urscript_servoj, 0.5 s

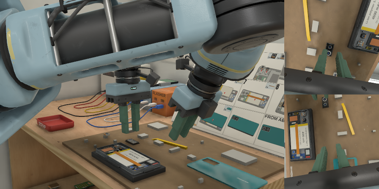R joints -29 123 51 102 126 -57 -56, 522 -269 877, 4 45 -89, 99 -10 -1, 22. L joints 122 -6 -91 64 -87 86 -33, 537 -104 851, -2 -8 -100, -98 22 1, 22. Torso joints 331. Base. Camera -87 -682 1122, 74 64 -21, 65 -76 0
servoj([-0.5085, 2.1448, 0.8931, 1.7716, 2.2008, -0.9985, -0.9856]) # right
rq_move(203) # right
servoj([2.1276, -0.1004, -1.5804, 1.1088, -1.5216, 1.4947, -0.5807]) # left
rq_move(204) # left
set_torso([0.331])
set_base([0.000, 0.000, 0.0000])

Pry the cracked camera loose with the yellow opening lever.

servoj([-0.6798, 2.4257, 0.9968, 1.4580, 2.3200, -1.0127, -1.1134]) # right
servoj([2.0366, 0.1120, -1.4524, 1.4504, -1.4827, 1.3013, -0.4772]) # left
set_base([0.000, 0.000, 0.0002])
